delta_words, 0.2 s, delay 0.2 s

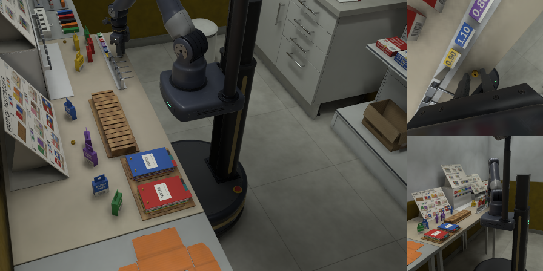R -310 1160 1792, 0 100 0, 29 0 96, 26. Base. Camera 1182, 5 68 73, 100 -7 0

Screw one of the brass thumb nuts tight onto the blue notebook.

R down 7 tipaway 0 B500500500
